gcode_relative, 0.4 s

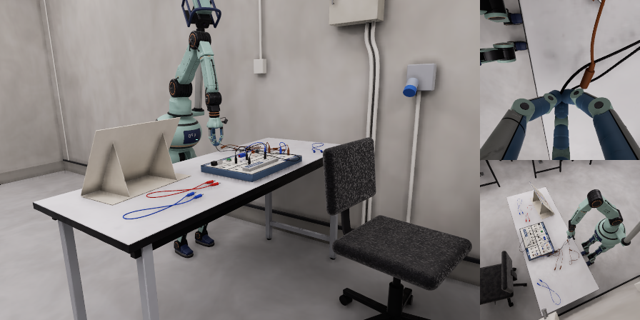R 361 -103 815, -1 1 -100, 84 -54 -1, 0, tips 0 -5 148, 8 5 148, -6 6 148. Base. Camera 1717 -1517 1174, -62 75 -23, 77 63 -3

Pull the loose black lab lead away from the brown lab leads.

G91 G1 X-2.7 Y-61.2 Z-1.6 A-0.1 B0.2 C-4.8 S0.0
